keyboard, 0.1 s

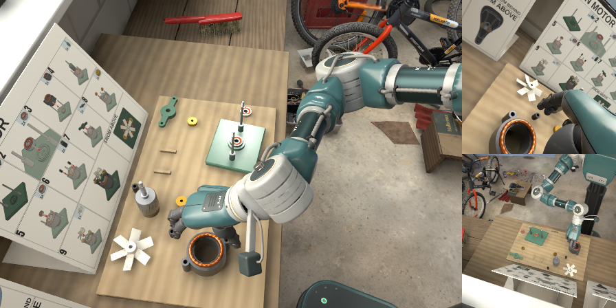R -29 614 236, 0 100 -1, -97 1 22, 95, tips 15 -8 124, 24 102 125, 7 101 125, -10 40 66, -22 39 60. Camera 721, 2 83 56, 100 -3 0

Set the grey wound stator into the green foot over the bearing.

> a1 f1 s2 x1
